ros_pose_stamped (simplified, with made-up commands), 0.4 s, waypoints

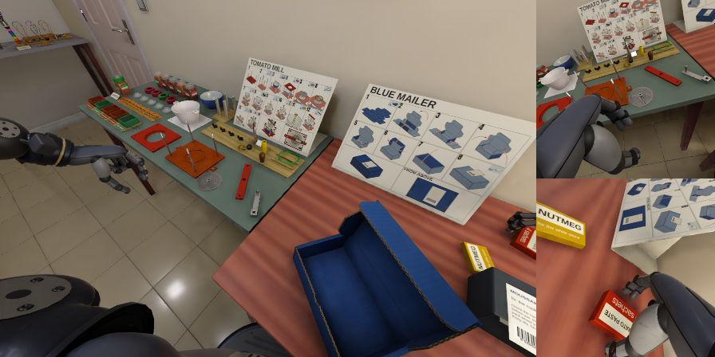R 557 -596 28, 14 -10 -98, 61 79 0, 77, tips 15 1 124, 24 92 125, 7 93 125, -10 40 66, -22 39 59. L 363 453 143, -5 -31 -95, -99 16 0, 35, tips 15 -22 124, 23 -71 125, 6 -72 125, -10 -40 66, -21 -39 59. Base. Camera 127 22 522, 66 19 -73, 28 -96 0
right_pose: {position: {x: 0.5570, y: -0.5955, z: 0.0279}, orientation: {x: 0.322, y: 0.943, z: -0.027, w: 0.082}}
right_gripper: {position: 0.0769}
right_thumb: {thumb_x: 0.0153, thumb_y: 0.0007, thumb_z: 0.1243}
right_index: {index_x: 0.0240, index_y: 0.0925, index_z: 0.1255}
right_middle: {middle_x: 0.0065, middle_y: 0.0928, middle_z: 0.1249}
right_ring: {ring_x: -0.0097, ring_y: 0.0403, ring_z: 0.0658}
right_little: {little_x: -0.0215, little_y: 0.0391, little_z: 0.0592}
left_pose: {position: {x: 0.3627, y: 0.4531, z: 0.1428}, orientation: {x: 0.641, y: -0.751, z: 0.103, w: 0.120}}
left_gripper: {position: 0.0347}
left_thumb: {thumb_x: 0.0153, thumb_y: -0.0218, thumb_z: 0.1244}
left_index: {index_x: 0.0232, index_y: -0.0712, index_z: 0.1252}
left_middle: {middle_x: 0.0061, middle_y: -0.0719, middle_z: 0.1251}
left_ring: {ring_x: -0.0100, ring_y: -0.0402, ring_z: 0.0659}
left_little: {little_x: -0.0212, little_y: -0.0392, little_z: 0.0594}
base: {forward: 0.0000, left: 0.0000, turn_left: 0.000}

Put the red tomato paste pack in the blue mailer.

right_pose: {position: {x: 0.5573, y: -0.5953, z: 0.0159}, orientation: {x: 0.321, y: 0.943, z: -0.026, w: 0.084}}
right_gripper: {position: 0.0766}
right_thumb: {thumb_x: 0.0152, thumb_y: 0.0006, thumb_z: 0.1239}
right_ring: {ring_x: -0.0097, ring_y: 0.0403, ring_z: 0.0659}
right_little: {little_x: -0.0212, little_y: 0.0390, little_z: 0.0591}
left_pose: {position: {x: 0.3625, y: 0.4531, z: 0.1428}, orientation: {x: 0.641, y: -0.751, z: 0.103, w: 0.120}}
left_thumb: {thumb_x: 0.0152, thumb_y: -0.0215, thumb_z: 0.1244}
left_middle: {middle_x: 0.0060, middle_y: -0.0713, middle_z: 0.1247}
left_ring: {ring_x: -0.0100, ring_y: -0.0401, ring_z: 0.0657}
left_little: {little_x: -0.0204, little_y: -0.0384, little_z: 0.0588}
